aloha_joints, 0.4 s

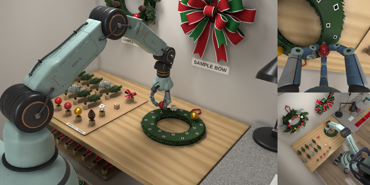R joints 9 47 75 1 51 -75, 617 -95 75, 6 0 -100, 41 91 2, 28, tips 0 -22 146, 20 11 146, -19 11 146. Torso joints 320. Base. Camera -393 -678 690, 73 52 -43, 59 -80 3
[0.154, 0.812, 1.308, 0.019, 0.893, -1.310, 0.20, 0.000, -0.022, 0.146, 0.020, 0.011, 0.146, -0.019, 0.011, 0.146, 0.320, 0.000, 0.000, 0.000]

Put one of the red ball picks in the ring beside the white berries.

[0.154, 0.845, 1.314, 0.020, 0.854, -1.310, 0.09, 0.000, 0.005, 0.131, -0.012, -0.007, 0.123, 0.014, -0.009, 0.121, 0.319, 0.000, 0.000, 0.000]
